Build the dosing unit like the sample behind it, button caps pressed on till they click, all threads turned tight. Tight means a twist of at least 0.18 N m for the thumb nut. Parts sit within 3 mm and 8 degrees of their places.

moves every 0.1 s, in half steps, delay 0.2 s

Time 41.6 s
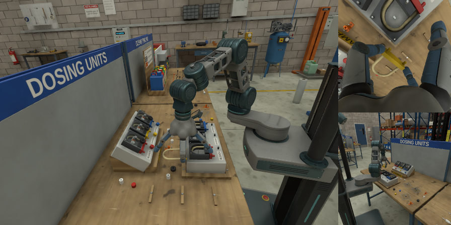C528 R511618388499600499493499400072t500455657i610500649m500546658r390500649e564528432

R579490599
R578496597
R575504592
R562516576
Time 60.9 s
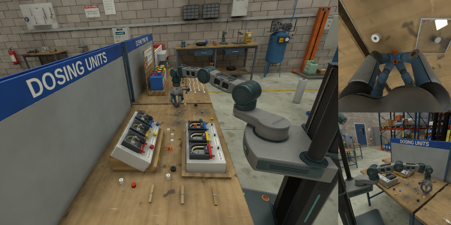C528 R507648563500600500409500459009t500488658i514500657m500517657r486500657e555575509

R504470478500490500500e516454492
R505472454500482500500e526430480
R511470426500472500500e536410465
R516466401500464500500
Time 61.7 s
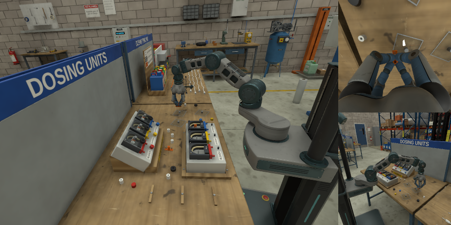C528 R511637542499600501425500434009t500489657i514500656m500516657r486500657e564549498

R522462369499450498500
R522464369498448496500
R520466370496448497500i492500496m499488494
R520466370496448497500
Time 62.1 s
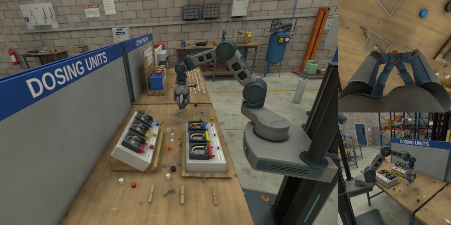C528 R515629515499600501454501411009t500489657i514500656m500516657r486500657e575535483

R522466369499448498500e545476452
R521468367499448498500
R521470367497448499500
R518474366498448496500
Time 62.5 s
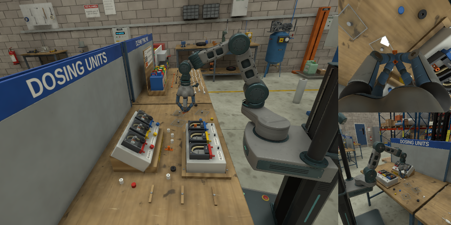C528 R520622487499600501490501400009t500489657i514500656m500516657r486500657e584527471

R518478366498448496500
R518482366499448498500
R520490370497448499500
R521500376499452498500
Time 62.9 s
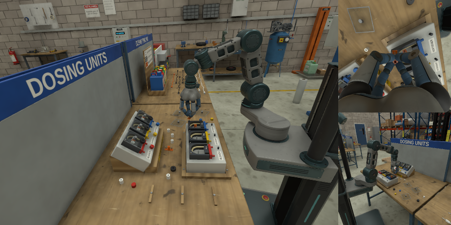C528 R524616459500600501528501404009t500489657i514500656m500516657r486500657e591524463

R516516397499460498500
R512532424499470498500
R506540456497482499500
R501538481498492501500m499488494r511500495
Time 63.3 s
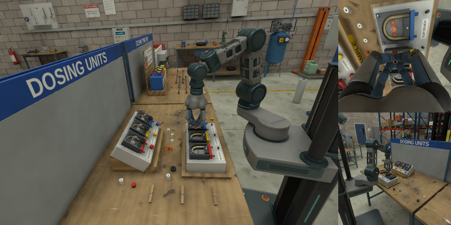C528 R528616434500600501559501419009t500489657i514500656m500516657r486500657e590523458

R500524496m499488494
R500508500m499488494
Rm499488493
Rm499488493r511500494
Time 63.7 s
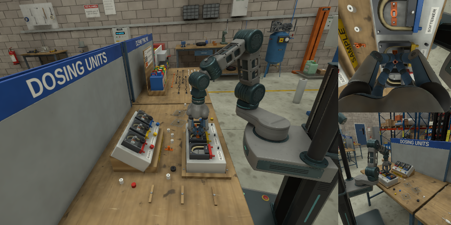C528 R529623427500600500566500425009t500489657i514500656m500516657r486500657e586523455

Rm499488493
R498502501m498488494
R496506500499502498500m498488494
R496508500m498488494
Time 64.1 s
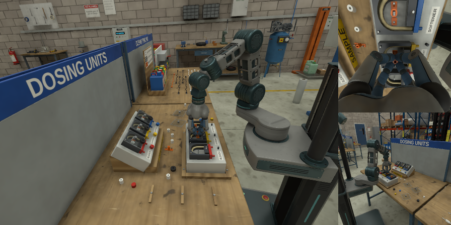C528 R529623428500600500566500425009t500489657i514500656m500516656r486500657e586523455

R498510501m498488494
R500512500m498488494
R500512500m498488494
R500512500m498488494
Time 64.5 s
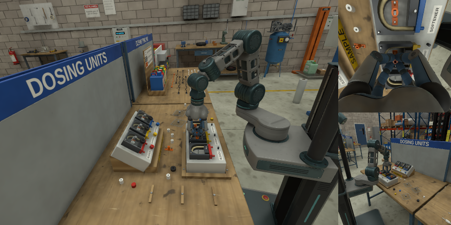C528 R528625428501600500565499424009t500489657i514500656m500516656r486500657e585524454

R500512500m498488494
R500512500m498488494
R500508500m498488494
Ri493500497m498488494
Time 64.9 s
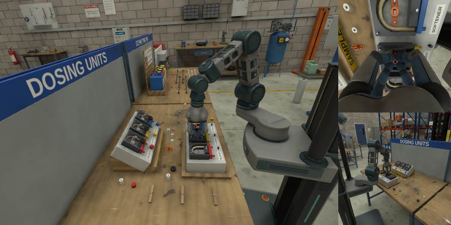C528 R528628428500600500565499424009t500489657i514500656m500516656r486500657e583524454

Rm498488494
Rm498488494
Rm498489495
Rt500504498i497500499m499494498r505500498
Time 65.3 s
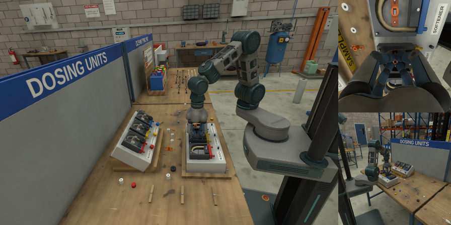C528 R528629428500600500565499424009t500489657i514500657m500516656r486500657e583524454

R500500500500502500500t500499500i501500500m500501500r499500500
Rt500497500i502500500m500502500r498500500
Rt500496500i504500500m500504500r496500500
R500498500
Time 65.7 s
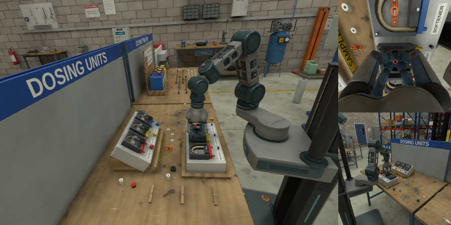C528 R528629428500600500565500424011t500487658i515500657m500517657r485500657e583524454

Rt500497500r498500500
Rt500497500i499500500m500499500
R500492500t500496500i501500500m500499500r498500500
R500478500
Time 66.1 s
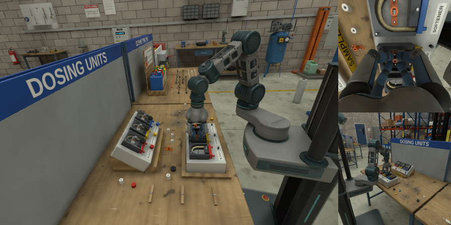C528 R528628428500600500564499424018t500484658i518500657m500520657r482500657e583524454

R496468500500502500500
R489468501499502503500
R468474503499504503500m500501500
R445480506497506504500i501500500
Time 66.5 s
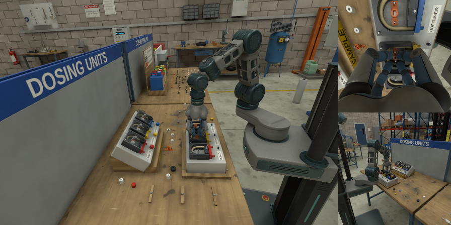C528 R528624428500600500564500423020t500480658i519500657m500519657r480500657e585524454

R418490507497510506500
R397496511496514509500e443520491
R391506512495514512500e435528491
R396516512495512512500e435530493
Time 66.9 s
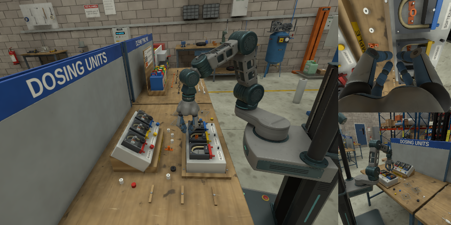C528 R514620429496600498559500419021t500480658i520500657m500520657r480500657e580525454

R418528507496510509500
R445540506498508505500
R470554502498504505500
R489566501
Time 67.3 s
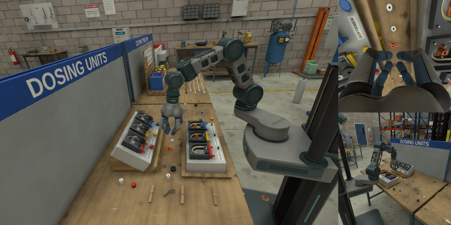C528 R494624431490599495552501415021t500480658i520500657m500520657r480500657e566531452

R498564501
R500552500
R502532499
R503514501
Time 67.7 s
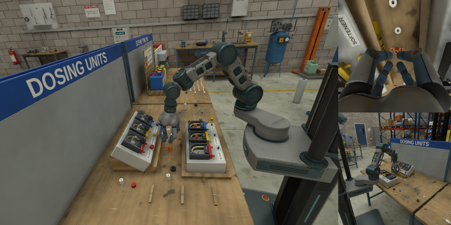C528 R491637431489599494551501414021t500480658i520500657m500520657r480500657e559535451

hold
hold
R500500500
R501514497502498499500
R501528497502494499500
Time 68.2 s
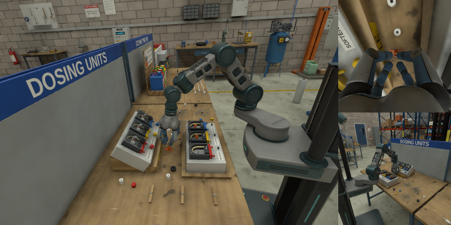C528 R492640431488599494551501414021t500480658i520500657m500520657r480500657e558536450

R498534496
R500530500
R500520500
R500512500
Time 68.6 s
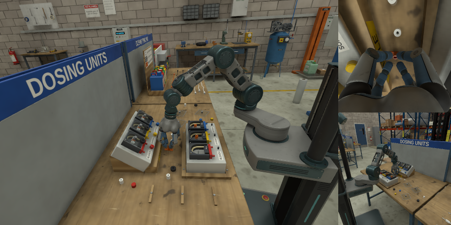C528 R492645431489599495554502416021t500480658i520500657m500520657r480500657e556538449

R500506500
hold
hold
Rt500505500i496500500m500496500r505500500
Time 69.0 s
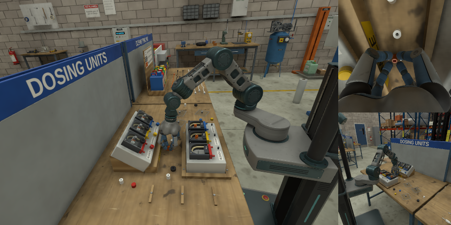C528 R492648431489599495554502416021t500480658i520500657m500520657r480500657e554539449

R500500500499500498500
Rt500505499m500496500
Rt500506499i496500500m500496500r505500500
Rt500505500i496500500m500496500r505500500
Rt500499500i496500500m500501500r502500500
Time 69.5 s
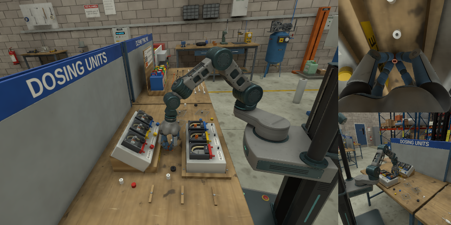C528 R492648431490599495554501416013t500485658i517500657m500517657r484500657e554540449

Rt500502499i497500498m500496498r504500498
Rt500505497i492500496m500491495r509500495
R500498500t500508495i489500493m500487493r512500492
R500486500t500507496m500488494r512500493
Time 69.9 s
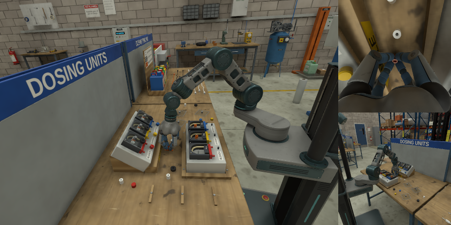C528 R492648431490599495554501416012t500486658i515500658m500517658r485500658e554540449

R502472499500502500500r511500494
R511462492500512500500
R524454481499526498500
R539442466501542497500
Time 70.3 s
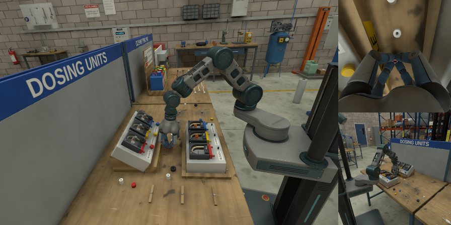C528 R492645431490599495553501415009t500487656i514500656m500515657r487500657e555538449

R549428456501556497500
R559418449501568497500
R566414445500576496500
R570416440501580497500
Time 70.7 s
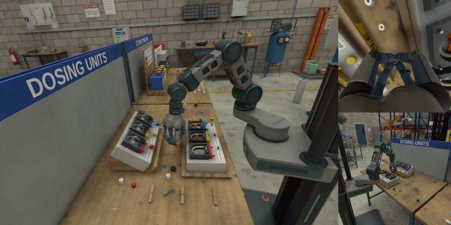C528 R499633425489599498527501404009t500487656i514500656m500515657r487500657e564531448

R571420438501582497500
R570436440502580499500
R564456446502574499500
R551486455503560501500
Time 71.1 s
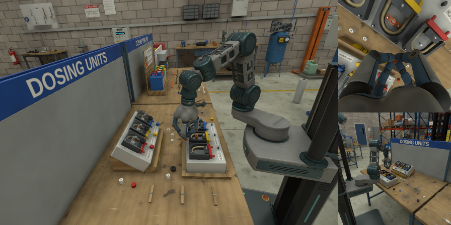C528 R514615413490599503470500405009t500487656i514500656m500515657r487500657e577525446

R540514465503546501500
R526542477500532500500e497514481
R518558486500520500500e492514481
R511556494
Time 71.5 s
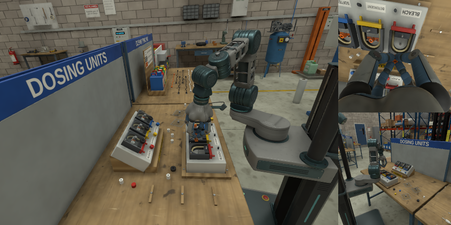C528 R525611403492599509431501427009t500487656i514500656m500515657r487500657e580523443

R502544495500502500500
R499524498
R501508502
hold
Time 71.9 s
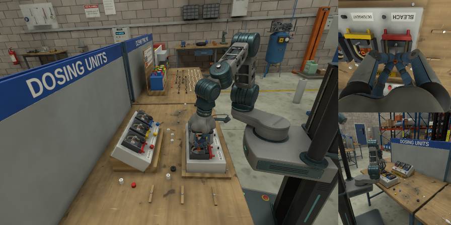C528 R527622401493599510425501434009t500487656i514500656m500515657r487500657e578526440

hold
hold
R498502501497502499500
R497506499
R499508498
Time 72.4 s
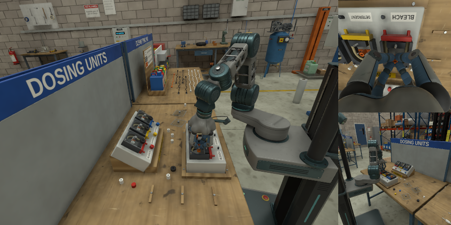C528 R527623401493599510425501434009t500487656i514500656m500515657r487500657e578526439

R501510497
R502512499
R501512502
R500512500
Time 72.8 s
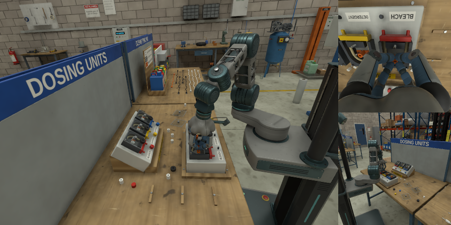C528 R527625401493599509424501435009t500487656i514500656m500515657r487500657e577526439

R500512500
R500510500
hold
hold
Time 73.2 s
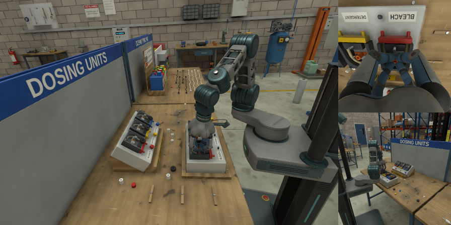C528 R527628401493599509424501435009t500487656i514500656m500515657r487500657e576527438

R500500500i490500495m500490495r510500495
R500500500500502500500t500503499i495500498m500495498r505500498
Rt500499500i501500500m500501500r499500500
Rt500498500i502500500m500502500r498500500
Rt500498500i502500500m500502500r498500500
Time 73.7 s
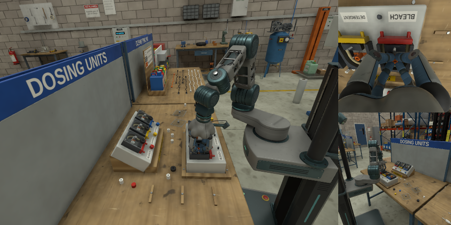C528 R527628401493599509424501435009t500487657i515500657m500515657r487500657e576527438

hold
hold
Rt500498500r498500500
hold
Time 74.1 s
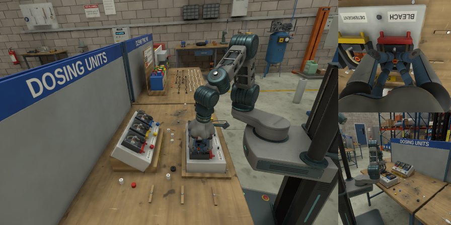C528 R527628401493599509424501435014t500485657i517500657m500517657r484500657e576527438

Rt500498500i501500500m500501500r498500500
hold
Rt500499500
hold
R500498500t500495500i505500500m500504500r495500500
R500486500t500486500i514500500m500514500r486500500
R500470500
R494458497500502500500
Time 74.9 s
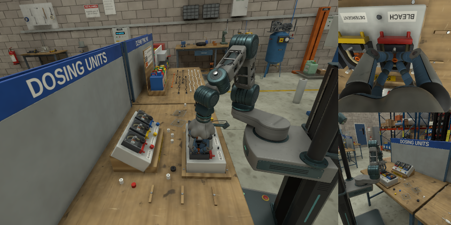C528 R527628401493599509424501435019t500481657i519500657m500519657r481500657e576527438

R485454492498504501500
R461464482497508499500
R439480471494512497500
R415504459493516495500
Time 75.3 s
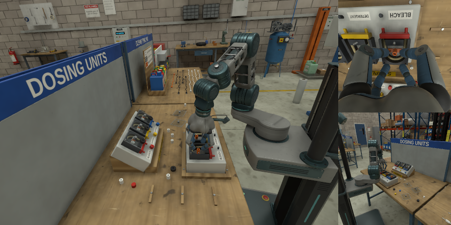C528 R526620400493599508423500436044t500468657i531500657m500532657r469500657e577526440

R400522451493520495500
R397544450492520497500
R402560452492520497500
R424570463492516497500e423558461
